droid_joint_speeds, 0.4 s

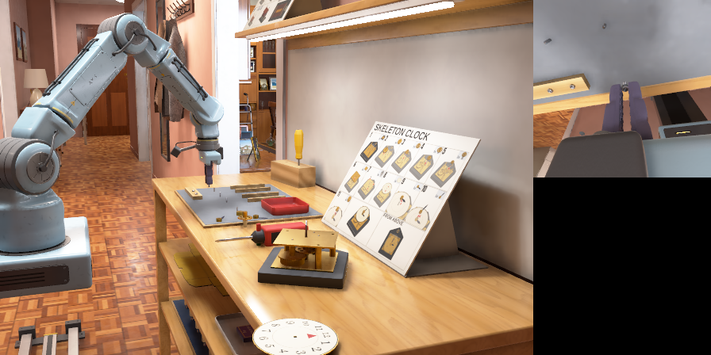R joints -39 41 -10 95 -5 52 11, 527 285 84, 1 0 -100, -1 -100 0, 8. Torso joints 504. Base. Camera 171 -1254 387, 32 93 -19, 94 -33 0

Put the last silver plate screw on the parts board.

[-0.34, 0.33, 0.02, -0.61, -0.08, 0.34, 0.29, 1.00, 0.000, 0.000, 0.000, 0.000]
